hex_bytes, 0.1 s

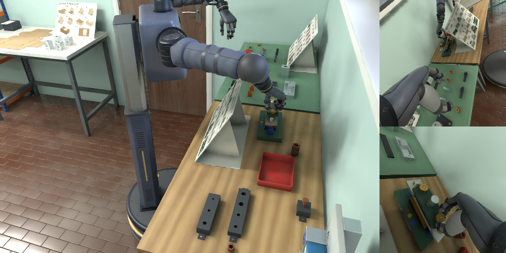R 349 739 1198, 0 100 0, 96 0 28, 21, tips 15 28 124, 24 63 125, 6 64 124, -9 40 64, -21 39 57. L 188 579 1769, 0 100 0, -45 0 89, 57, tips 15 -11 124, 24 -82 125, 6 -83 126, -10 -40 66, -21 -40 59. Base. Camera 1672, -2 56 83, 100 4 0

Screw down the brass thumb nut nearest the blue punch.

7FA7FD806803800953F128008008008008008008017FE80C8017FB7F480B80D7EE800800800800800800699800800800800800800800800800800800800800800800800800800
